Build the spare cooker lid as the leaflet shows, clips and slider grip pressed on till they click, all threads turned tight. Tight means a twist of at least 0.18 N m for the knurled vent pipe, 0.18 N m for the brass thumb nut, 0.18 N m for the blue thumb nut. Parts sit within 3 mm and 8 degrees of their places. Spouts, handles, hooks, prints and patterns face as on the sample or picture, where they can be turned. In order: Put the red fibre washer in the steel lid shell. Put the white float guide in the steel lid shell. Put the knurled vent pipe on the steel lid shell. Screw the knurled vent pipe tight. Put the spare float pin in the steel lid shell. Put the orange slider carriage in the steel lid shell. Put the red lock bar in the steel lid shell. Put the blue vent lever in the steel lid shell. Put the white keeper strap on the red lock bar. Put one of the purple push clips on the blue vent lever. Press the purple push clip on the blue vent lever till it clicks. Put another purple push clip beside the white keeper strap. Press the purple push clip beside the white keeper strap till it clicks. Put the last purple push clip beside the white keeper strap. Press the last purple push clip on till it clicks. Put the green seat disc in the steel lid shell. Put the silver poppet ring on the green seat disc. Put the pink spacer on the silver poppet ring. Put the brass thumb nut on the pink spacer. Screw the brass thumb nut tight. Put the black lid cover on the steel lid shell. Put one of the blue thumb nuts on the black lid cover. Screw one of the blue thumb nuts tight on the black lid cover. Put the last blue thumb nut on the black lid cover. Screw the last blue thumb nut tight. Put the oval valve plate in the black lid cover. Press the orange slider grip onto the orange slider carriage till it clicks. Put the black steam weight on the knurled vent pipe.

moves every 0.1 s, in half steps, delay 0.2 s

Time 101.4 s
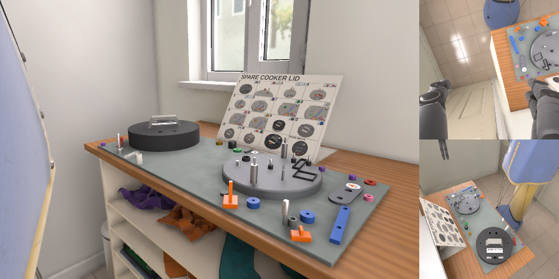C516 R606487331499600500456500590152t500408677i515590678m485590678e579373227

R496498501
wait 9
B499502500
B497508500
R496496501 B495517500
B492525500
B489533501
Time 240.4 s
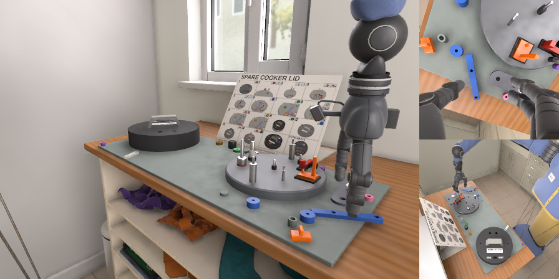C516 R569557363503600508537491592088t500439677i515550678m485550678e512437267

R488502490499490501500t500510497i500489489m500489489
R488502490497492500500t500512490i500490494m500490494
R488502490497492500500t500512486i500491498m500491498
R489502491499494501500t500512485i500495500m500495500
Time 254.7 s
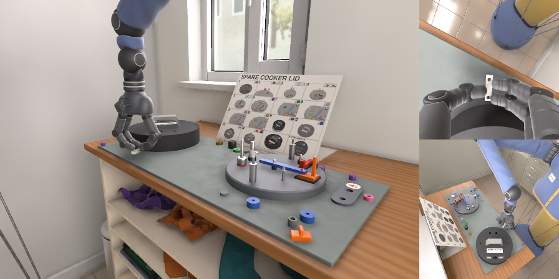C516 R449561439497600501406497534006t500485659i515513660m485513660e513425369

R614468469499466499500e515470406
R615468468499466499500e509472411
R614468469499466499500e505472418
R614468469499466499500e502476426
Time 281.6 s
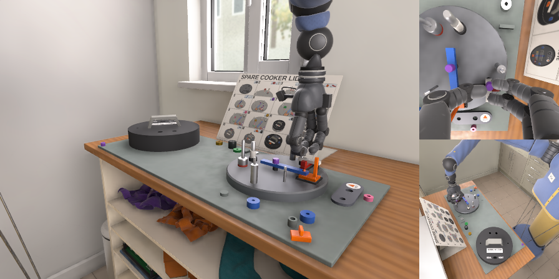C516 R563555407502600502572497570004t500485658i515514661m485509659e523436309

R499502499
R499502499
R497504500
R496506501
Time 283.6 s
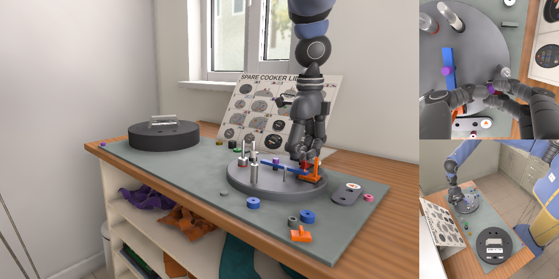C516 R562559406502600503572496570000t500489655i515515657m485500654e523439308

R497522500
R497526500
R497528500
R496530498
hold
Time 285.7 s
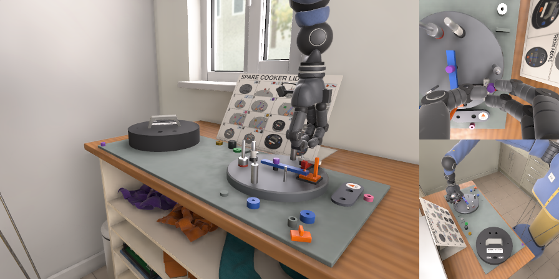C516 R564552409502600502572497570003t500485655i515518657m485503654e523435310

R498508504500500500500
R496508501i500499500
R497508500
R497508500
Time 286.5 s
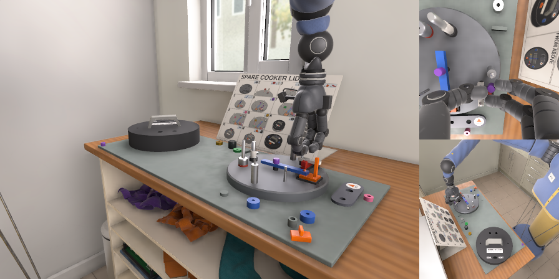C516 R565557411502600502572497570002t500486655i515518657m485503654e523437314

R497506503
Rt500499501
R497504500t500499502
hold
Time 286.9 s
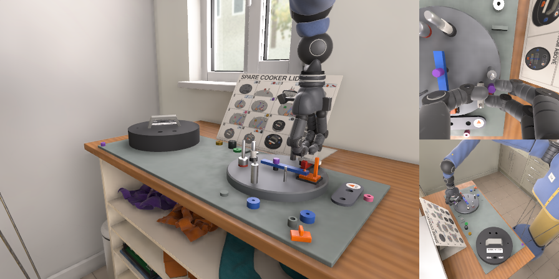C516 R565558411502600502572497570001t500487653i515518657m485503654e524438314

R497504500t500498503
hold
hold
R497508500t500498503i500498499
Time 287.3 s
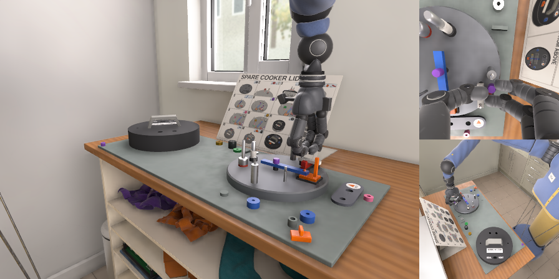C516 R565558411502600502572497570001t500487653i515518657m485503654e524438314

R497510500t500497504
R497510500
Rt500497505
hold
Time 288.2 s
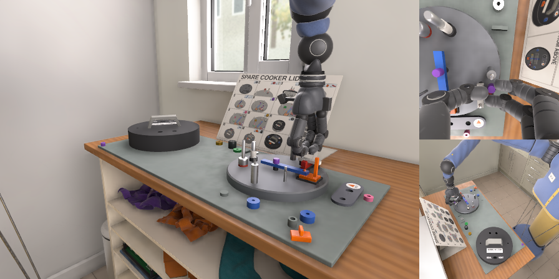C516 R565558411502600502572498570001t500487653i515518657m485503654e524438315

Ri500498499
R497518500
Rt500497506
hold
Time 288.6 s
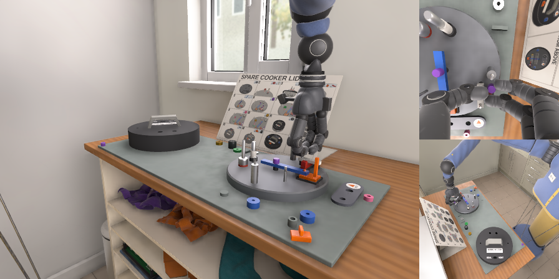C516 R565558411502600502572498570001t500487653i515518657m485503654e524438315

hold
R497520500
R497524500
hold
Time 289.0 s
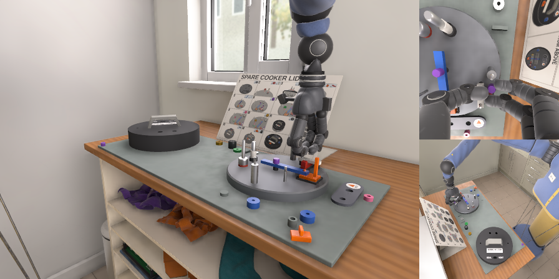C516 R565558411501600502572498570001t500487653i515518657m485503654e524438315

hold
hold
hold
hold
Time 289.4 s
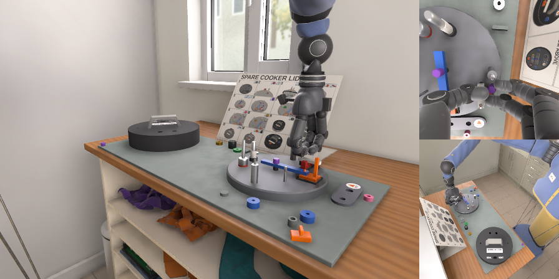C516 R565558411501600501572498570000t500488652i515518657m485503654e524438315

hold
hold
Ri500498498
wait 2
Ri500498499
hold
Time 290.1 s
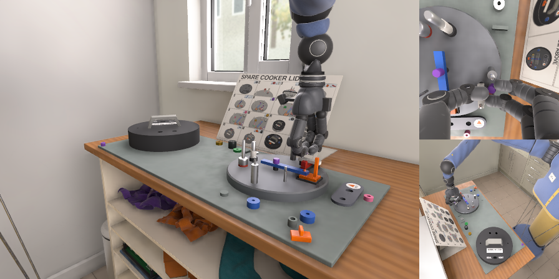C516 R565558411501600501572498570000t500488652i515518656m485503654e524438315

hold
hold
Ri500498500
hold
hold
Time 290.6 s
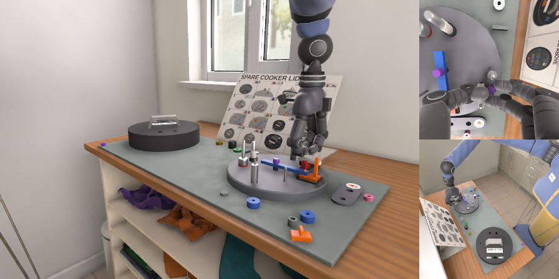C516 R565558411501600501572498570000t500488652i515518656m485503654e524438315

hold
hold
hold
hold
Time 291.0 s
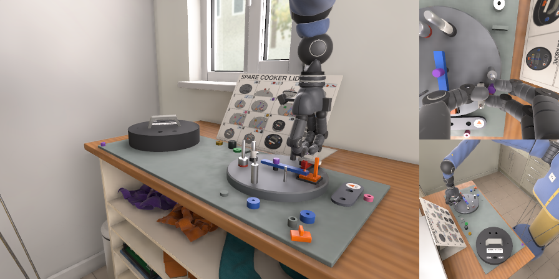C516 R565558411501600501572498570000t500488652i515518657m485503654e524438315

Rt500497506
hold
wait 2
R499518501
R499512501i500499499
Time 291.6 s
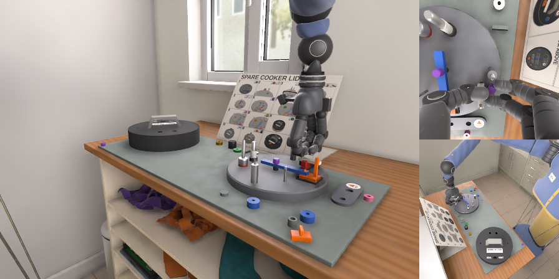C516 R565558411501600501572498570000t500488652i515518657m485503654e524438315

R499508501
R497502500
R497498500
R497494500i500499500
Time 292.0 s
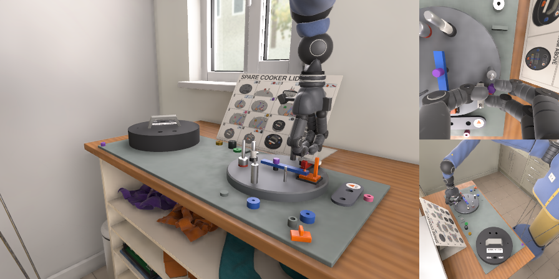C516 R565558411501600501572498570001t500487653i515518657m485503654e524438315

R497490500
R496488498i500500501
R494488500i500499500
R496490501t500498500i500498501m500509503
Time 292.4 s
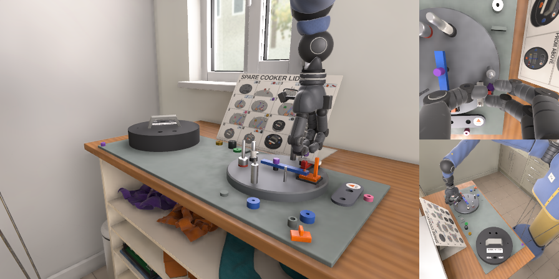C516 R565556411502600502572498570002t500486657i515517657m485503654e524437314

Rt500497500i500499502m500511505
Ri500500502m500511505
Rt500498501i500501502m500507504
Rm500504502
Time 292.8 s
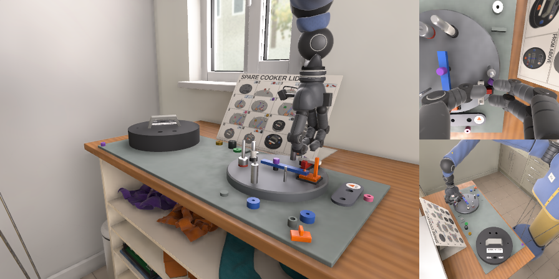C516 R565555411502600502572497570008t500483658i515516658m485511657e523437313

R496498501499502499500t500498501i500502501m500504501
R495498510499516490500e500498508
R492498518499532479500
R491500520498532477500t500499500
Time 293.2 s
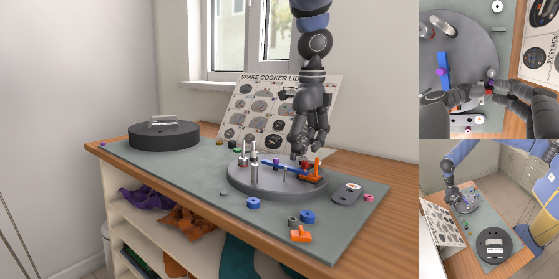C516 R565555411503600502573497568013t500481659i515517660m485517660e523437314

R493502515498524483500
R495502510499514490500
hold
R497498500500500500500
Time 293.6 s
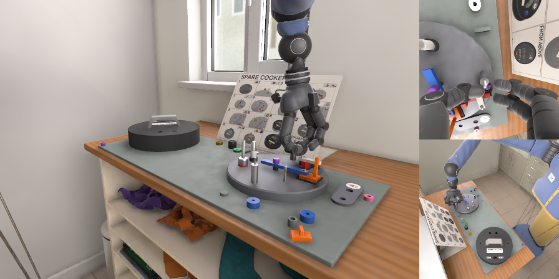C516 R564556415517599498584487552015t500480659i515518660m485518660e523436317

hold
hold
R499502501
R497506503
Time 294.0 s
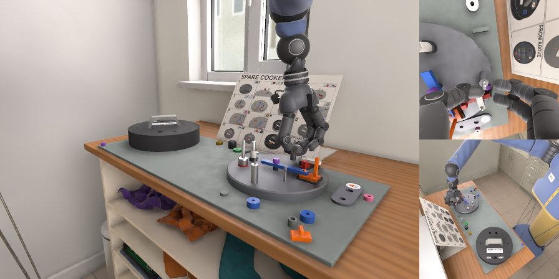C516 R564556415517598498585486551016t500480659i515518660m485518660e523436317

R496510501
R497508500
R497508500
R497506500
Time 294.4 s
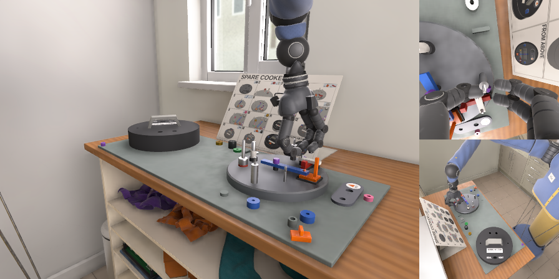C516 R564558415517599498585486551016t500480659i515518660m485518660e524437318

R497508503
R499506501
R497506500
R497504500
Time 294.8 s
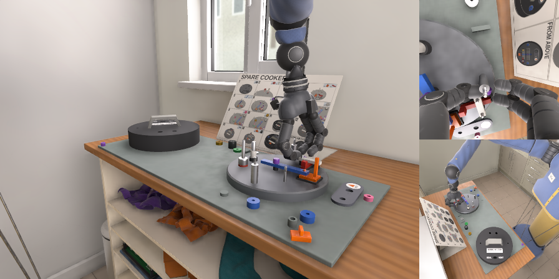C516 R564560415517599498585486551016t500480659i515518660m485518660e524439318

hold
hold
hold
Rt500505500i500495500m500495500
hold
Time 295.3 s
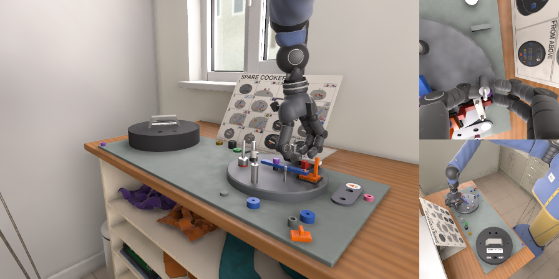C516 R564561415517598498585486551016t500480659i515518660m485518660e524440318

Rt500505500
Rt500504500i500495500m500495500
Rt500499500i500495500m500499500
Rm500500499
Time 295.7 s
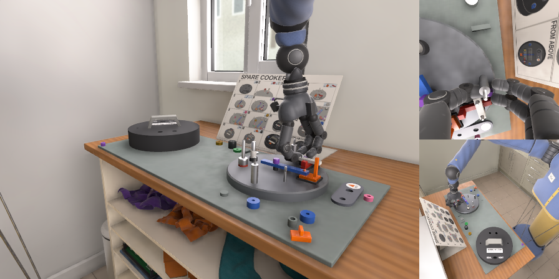C516 R564561415517598498585486551007t500484659i515513660m485515660e524440318

Ri500495500m500500499
Rt500503499i500500499m500498499
Rt500504498i500500499m500497499
Rt500504498m500496499
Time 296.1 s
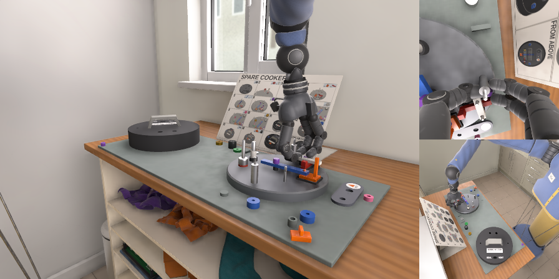C516 R564561415517598498585486551005t500484659i515508660m485514660e524440318

Rm500496499
Rt500503499
hold
hold
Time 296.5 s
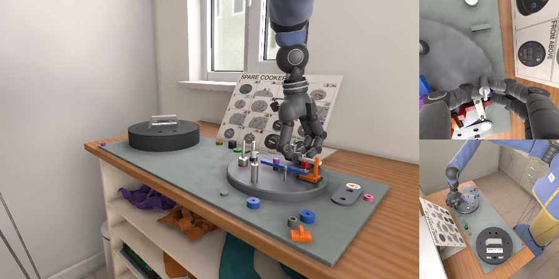C516 R564561415517598498585486551004t500485658i515509659m485514661e524440318

R497494500
R497490500
R497486503e498490504
R497482503e498488504
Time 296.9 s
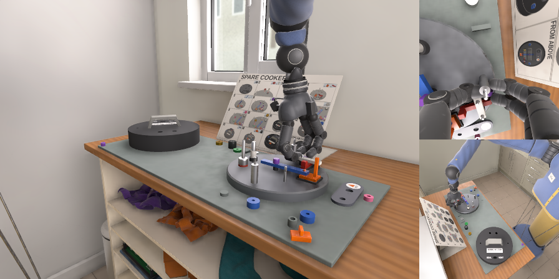C516 R564561415517598498585486551004t500485659i515509659m485514661e524440318

R497474500e499490501
R497468500e499492499
R497460500e497484500
R496452501e493462504
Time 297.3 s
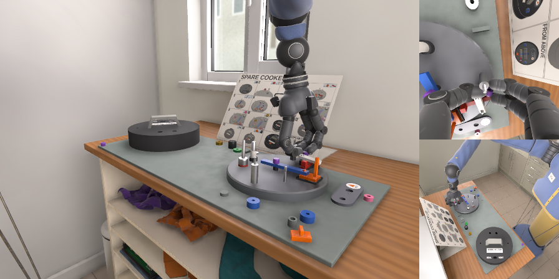C516 R564557415517598498585486551004t500485659i515509659m485514661e524437318

R491444503500496500500e489444505
R479442504499488501500t500502499
R450454509499464501500
R425470514497442503500e493478481
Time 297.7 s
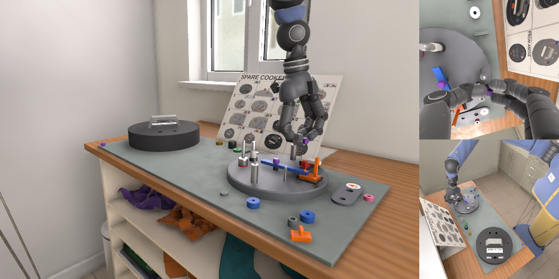C516 R563547415517598499583486553004t500485659i515509659m485514661e522428318

R412486517497430503500e495484486
R405496521498426504500e496488490
R402506521497426506500e497492494
R403506520496426504500t500503498m500495497e503510494
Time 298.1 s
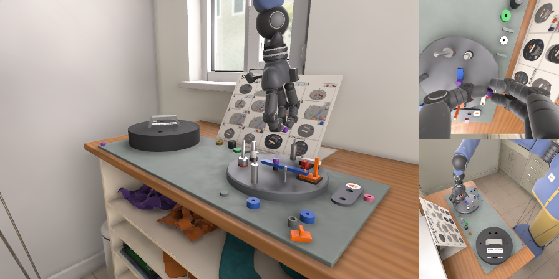C516 R547542418515599504553488584004t500485659i515509659m485514661e520421314

R403506520497426503500e504516502
R405506521497426503500t500504498i500499500e501502510
R403504523497426503500e499494520
R403506523496426501500e501498524
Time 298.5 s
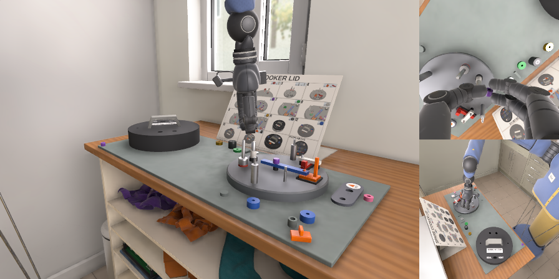C516 R527544423510599509501491600004t500485659i515509659m485514661e520421314

R405514521496428501500e501500533
R410526519496428501500e502506537
R427544516496432501500e505516540
R447562511497440500500e507530537
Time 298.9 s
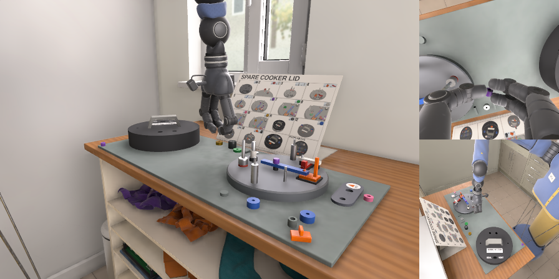C516 R506547428504599510448494585004t500485659i515508659m485514661e519419320

R469568508499464501500e511540529
R486562502
R494546500
R497532500501500499500
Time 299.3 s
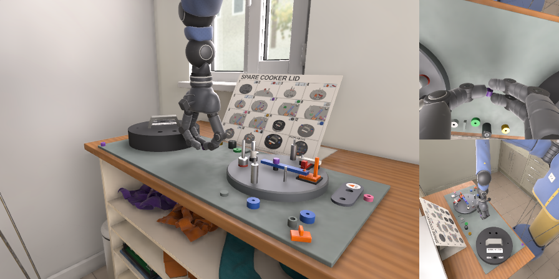C516 R497560430500600508422495562004t500485659i515508659m485514661e521423329

hold
R497502500
hold
hold
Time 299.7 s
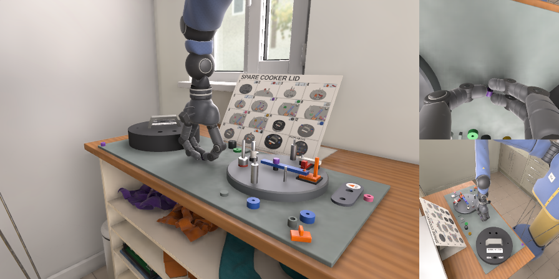C516 R497566430500600509422495562004t500485659i515508659m485514661e522429330

Rt500502499m500496498
Rt500501499m500499499
R497496503t500499500i500501500m500501500
Rt500498500i500503500m500502500
Rt500496500i500504500m500504500
Rt500494500i500510501m500507500
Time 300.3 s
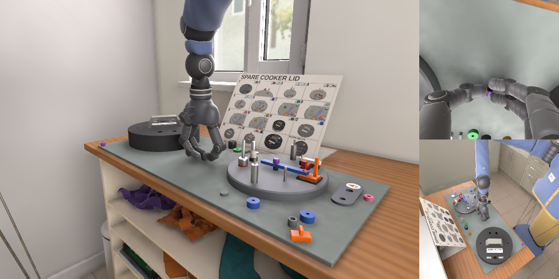C516 R497566430500600509422495562004t500485659i515508659m485514661e522429330

Ri500509501m500505500
Ri500508501
hold
hold
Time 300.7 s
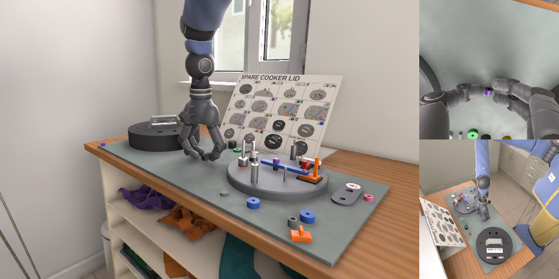C516 R497566430501600509422495562016t500479659i515516660m485520661e522429330

Rm500500499
hold
R497498500500502500500
R499498501499510501500
R501498504494520503500
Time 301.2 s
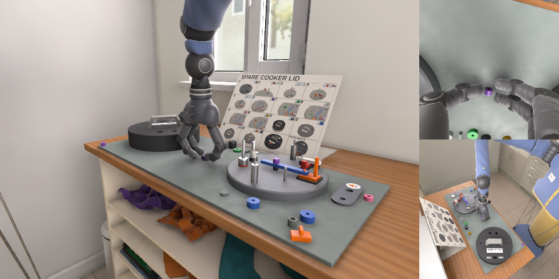C516 R497566430501600509422495562020t500478659i515520660m485520660e522429330

R504498507491534505500t500500499e499506523
R507500510490546507500e501510521
R508500509491552508500e501518518
R507500507491550508500e503518511
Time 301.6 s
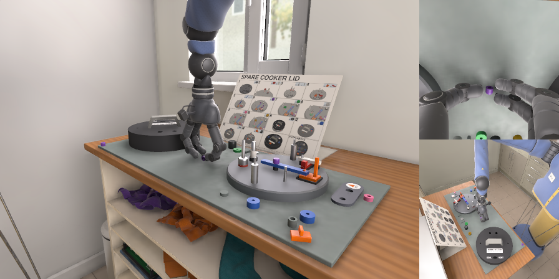C516 R498566430499600505436496576020t500478659i515520660m485520660e522430333

R506498506494540508500
R503498506497526506500
R501498501497514503500
hold
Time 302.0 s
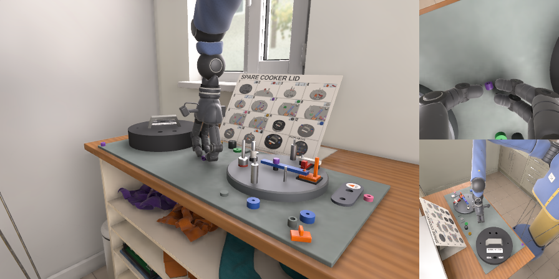C516 R500566432493600501464497593020t500478658i515520660m485520660e522433335

hold
Rt500504500i500496500m500496500
Rt500505500i500495500m500495500
Ri500495500
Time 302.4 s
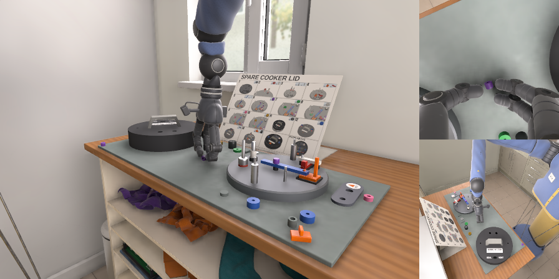C516 R500566432492600500468498595020t500478658i515520660m485520660e522434336

Rt500504500i500495500m500495500
Ri500495500m500495500
Rt500503500i500495500m500495500
Rt500499500i500499500m500495500
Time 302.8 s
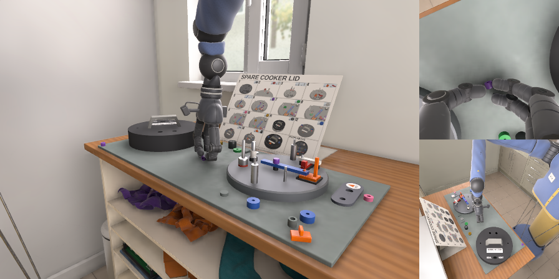C516 R500566432492600500468498595008t500484658i515514660m485515660e522434336

Ri500500499m500495500
Rt500500499i500498499m500501500
Rt500503499i500497499m500500499
Rt500504499i500496499m500500499
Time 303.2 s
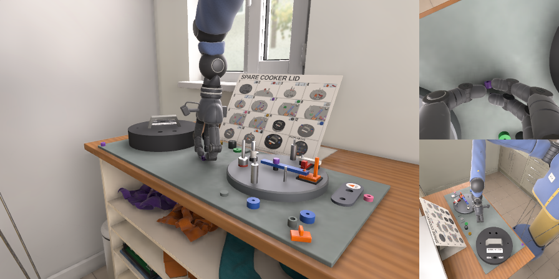C516 R500566432492600500468498595005t500483659i515513660m485509660e522434336

Ri500496498
hold
hold
Rt500503498
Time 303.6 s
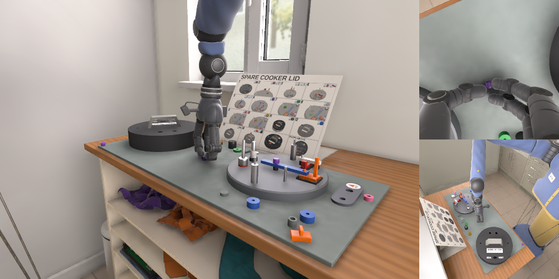C516 R500566432492600500468498595005t500484659i515513661m485509659e522433336

hold
R497498503
hold
hold
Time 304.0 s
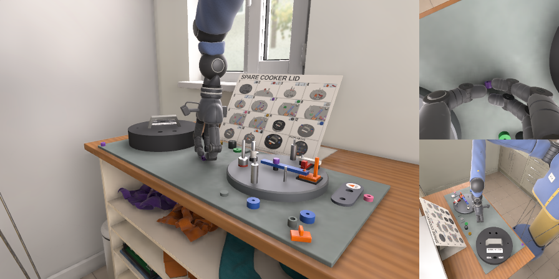C516 R500566432492600500468498595005t500484659i515513661m485509659e522434336

hold
R497496500
R497492500501500499500
R497488500507500490500
R494486500515500481500
R492486497522500468500
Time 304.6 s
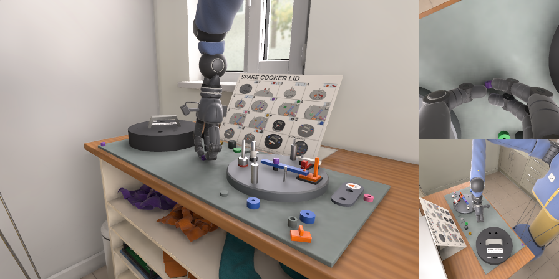C516 R500566432493600500468497595005t500484659i515513661m485509659e522433335

R492488497529500458500e501490463
R492492497535500456500e498488474
R490496495537500454500e500502483
R492498497535500453500e506526492
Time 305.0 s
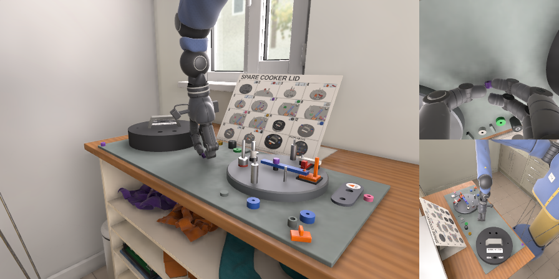C516 R500564432514598516466490594005t500484659i515513661m485509659e522431329

R492500497534500454500e510548502
R492500497532500456500e510558510
R490502495532500458500e511570509
R489504497528500463500e508572503
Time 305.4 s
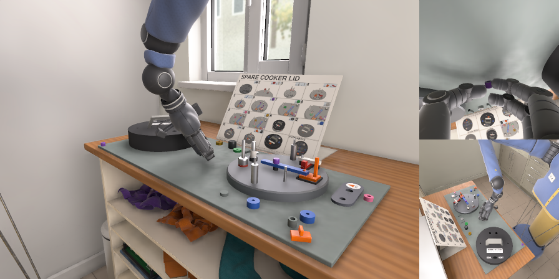C516 R499563432545581539461478590005t500484659i515513661m485509659e523434328

R492502500519500474500e503550494
R493502498512500483500e505524487
hold
hold
